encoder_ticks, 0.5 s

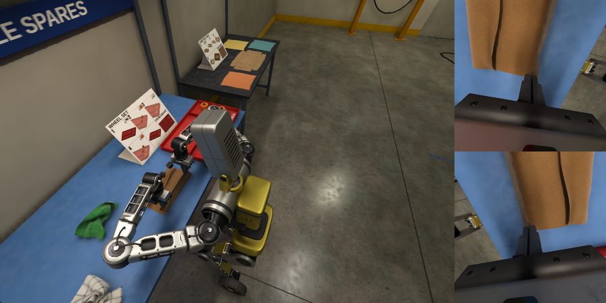R joints 104 37 -92 119 -78 89 -8, 351 -101 66, 0 1 -100, 100 0 0, 2. L joints 104 41 -94 121 -77 89 -10, 351 121 66, -1 0 -100, -100 0 1, 2. Torso joints 311. Base. Camera -131 475 1005, 25 -63 -74, -93 -37 0
3226,2469,997,3406,1166,3064,1956,2,3235,2512,984,3422,1168,3064,1930,2,311,0,0,2048

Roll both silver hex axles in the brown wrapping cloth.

3220,2433,999,3256,1159,3091,1845,0,3239,2468,973,3270,1168,3080,1822,0,310,0,0,2048
